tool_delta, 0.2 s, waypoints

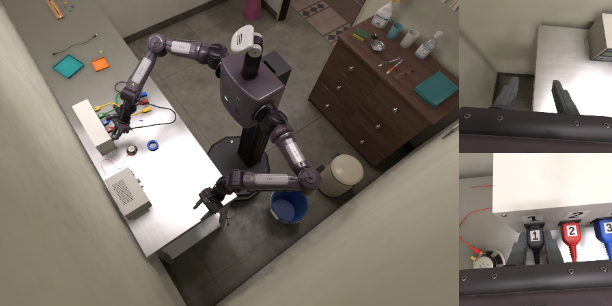R -540 1485 777, -48 81 -34, -58 0 82, 25. L -53 1342 320, -53 76 -37, -58 0 82, 52. Base. Camera 2400, 6 91 42, 100 -6 0

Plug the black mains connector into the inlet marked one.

R515500509500502500476 L500500502500500500500 B500500500
